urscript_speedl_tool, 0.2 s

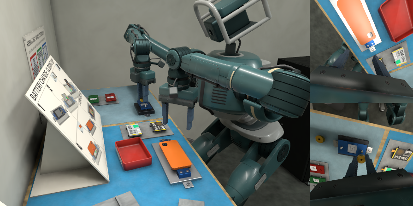R -53 371 940, -1 100 1, 63 1 -77, 23. L 67 361 694, -1 100 0, -88 -1 47, 70. Base. Camera 442, 0 39 92, 100 1 0

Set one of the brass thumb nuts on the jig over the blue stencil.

speedl(in_tool([0.035, 0.016, 0.036, -0.02, 0.00, -0.95]), a=5) # right
rq_move(212) # right
speedl(in_tool([0.000, 0.000, 0.000, 0.00, 0.00, 0.00]), a=5) # left
rq_move(93) # left
set_base([0.000, 0.000, 0.00])
